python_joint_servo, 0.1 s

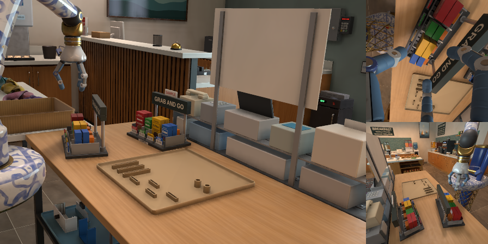R joints -36 22 6 89 -2 68 57, 426 307 244, 2 1 -100, 97 -26 1, 70, tips 0 -43 147, 37 21 147, -37 22 147. Torso joints 536. Base. Camera -60 -1055 491, 57 78 -25, 81 -58 5
arm.servo_j([-0.626, 0.377, 0.097, 1.558, -0.042, 1.188, 0.991])
arm.gripper.move(0.070)
arm.move_thumb(0.000, -0.043, 0.147)
arm.move_index(0.037, 0.021, 0.147)
arm.move_middle(-0.037, 0.022, 0.147)
torso.move(0.536)
base.move(0.000, 0.000, 0.000)

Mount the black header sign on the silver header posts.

finish()
